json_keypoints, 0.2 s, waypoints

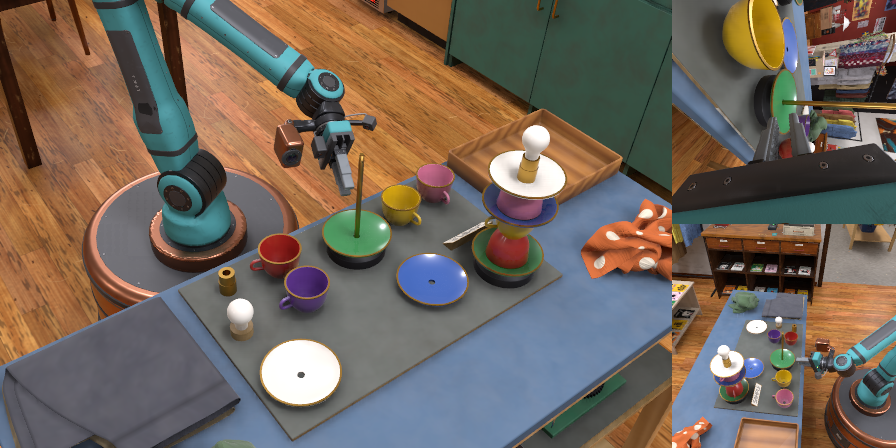R 537 163 86, 89 -23 -39, 40 2 91, 16. Camera 1503 -449 1022, -63 39 -67, 50 87 3
{"arm": {"points": [429.7, 190.0, 132.5, 529.7, 162.5, 69.5, 544.1, 163.2, 102.2]}}

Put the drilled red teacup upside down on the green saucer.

{"arm": {"points": [421.8, 152.6, 168.6, 521.6, 136.5, 93.7, 547.3, 159.3, 161.2]}}
